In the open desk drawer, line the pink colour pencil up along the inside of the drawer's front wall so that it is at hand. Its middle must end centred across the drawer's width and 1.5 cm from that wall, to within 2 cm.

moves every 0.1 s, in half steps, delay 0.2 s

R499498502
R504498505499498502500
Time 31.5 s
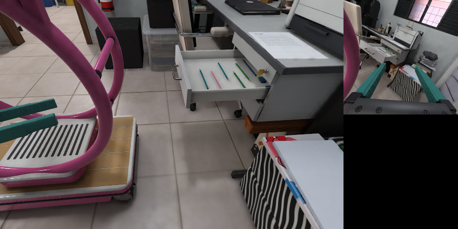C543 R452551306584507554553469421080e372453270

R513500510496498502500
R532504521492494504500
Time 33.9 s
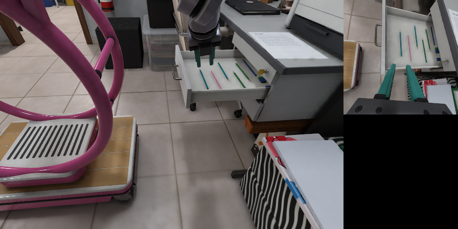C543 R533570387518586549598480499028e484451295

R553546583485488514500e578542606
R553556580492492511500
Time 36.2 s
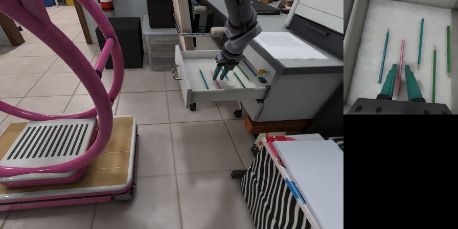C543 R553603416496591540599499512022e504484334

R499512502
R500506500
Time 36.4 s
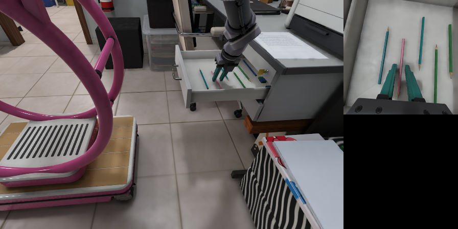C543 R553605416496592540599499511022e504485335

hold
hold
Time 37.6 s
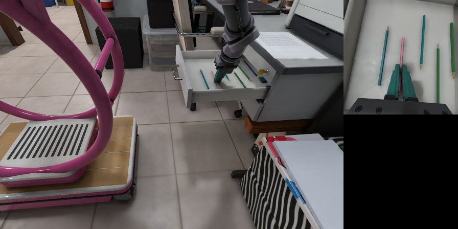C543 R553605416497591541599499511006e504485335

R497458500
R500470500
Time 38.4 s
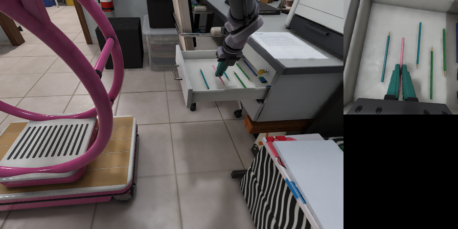C543 R552598416496591540599499511006e505479333

R435498523500500507500
R417498530500500510500e505484504
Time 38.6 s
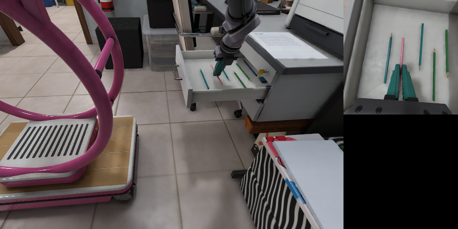C543 R548598418495592540599500510006e506478333

R410496532499502512500e507482508
R414500530499502512500
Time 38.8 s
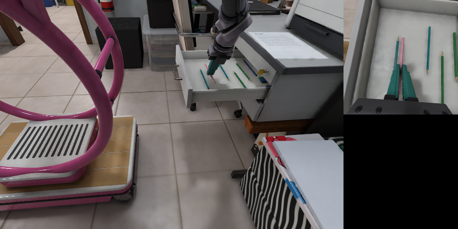C543 R540598420493591540599504510006e506476333

R427504527499502512500
R446514519498500509500
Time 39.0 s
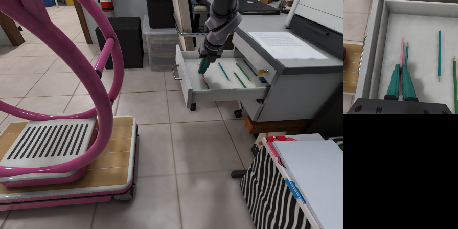C543 R531598424489591540599508509006e507474334

R462522514499500504500
R480526507500500503500
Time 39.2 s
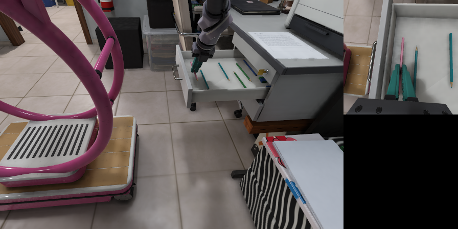C543 R525599426486591539599511509006e508474336

R490524503
R497518500
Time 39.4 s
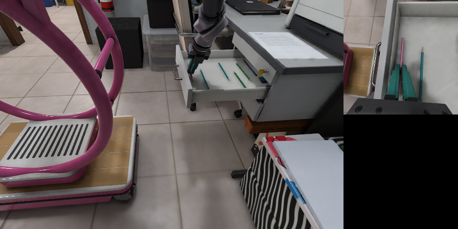C543 R523602427485591539599512509006e508476337

R499510502498500499510
R499502502498500499506
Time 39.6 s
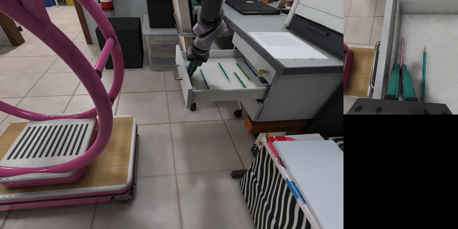C543 R522605427485591539599513509006e507478337

hold
R500498500
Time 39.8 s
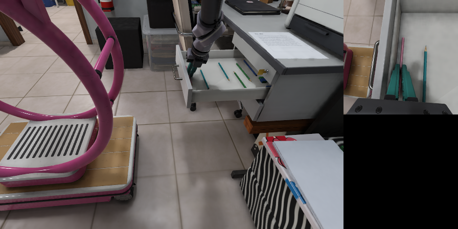C543 R523605427485591539599512509006e507478338

hold
hold
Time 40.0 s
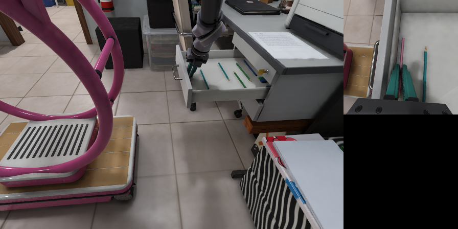C543 R523605427485591539599512509012e507478338

hold
hold
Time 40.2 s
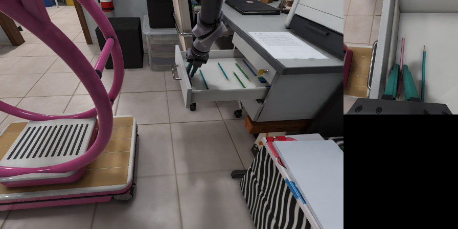C543 R523605427485591539599512509012e507478338

R500490497
R500480493
R505464486
R507448480
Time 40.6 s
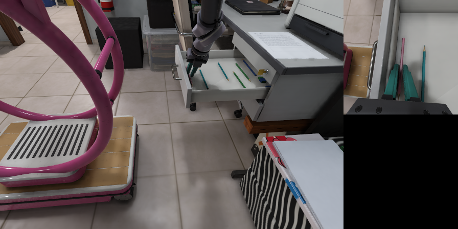C543 R523604426485591539599512509012e507477337

R508434476501500498500
R508426476501500496517
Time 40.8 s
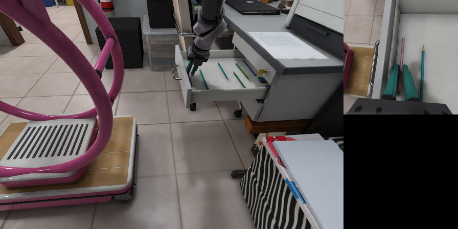C543 R524600425485591539599512509012e508473335

R508424479498500489500e504420478
R509424484496502482540e508402496
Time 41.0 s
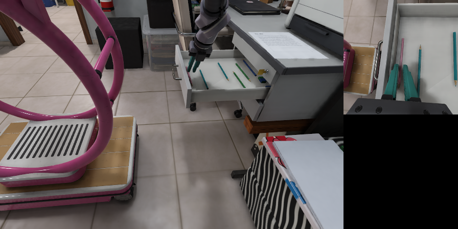C543 R524593422486591539599511509012e508466331

R510424487496502479500
R508426489497502478540
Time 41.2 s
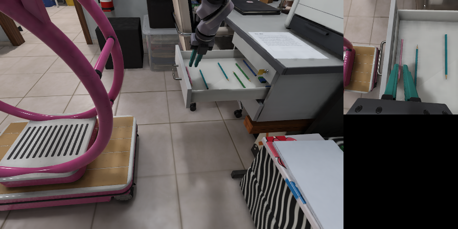C543 R526586420491592539599506508012e508456331

R507436490497502478529e498422503
R504448491497502478526e488462479
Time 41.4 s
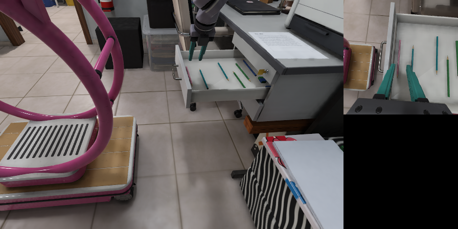C543 R527578418499593537600499507053e509444332

R505464494498502483500e486492469
R504476498498502489500e489502474
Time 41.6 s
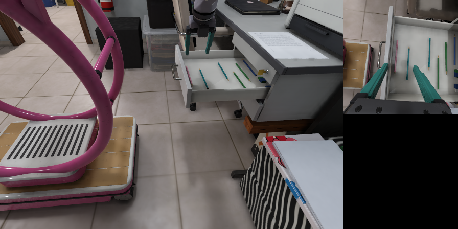C543 R528572417506593536599491507079e508440330

R502488501e494504488
R500496500500500497500e498502496
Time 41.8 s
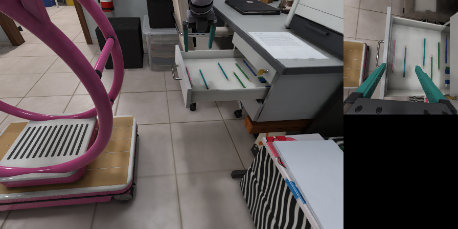C543 R528569416512593536599485506080e507440328

hold
hold
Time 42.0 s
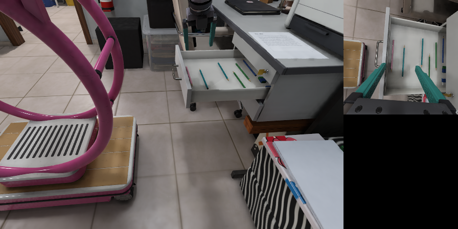C543 R528568417513593535598484506080e506440327

hold
hold
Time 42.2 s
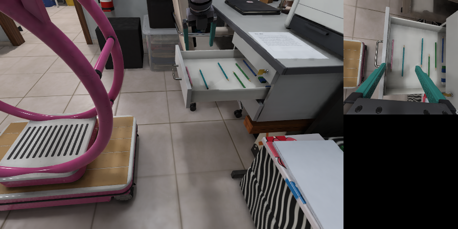C543 R528568416513593535598483506080e506440327

hold
hold
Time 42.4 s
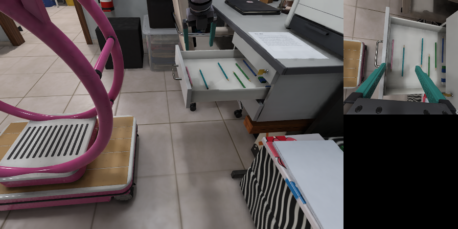C543 R528568416513593535598483506080e506440327

hold
hold
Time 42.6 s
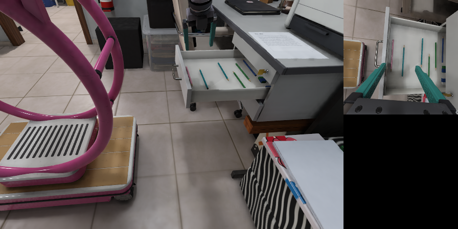C543 R529568416513593535598483506080e506440327

hold
hold
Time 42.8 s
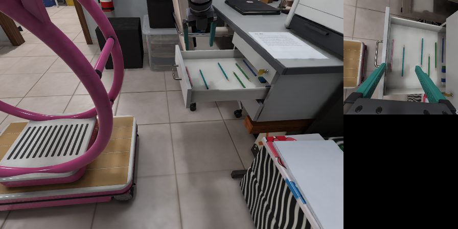C543 R529568416513593535598483506080e506440327

hold
hold
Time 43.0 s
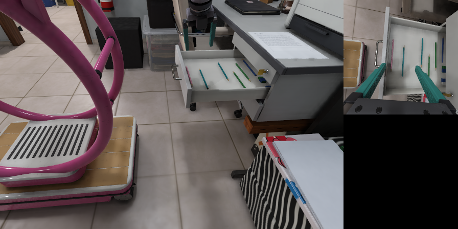C543 R529568416513593535598483506080e506440327

done
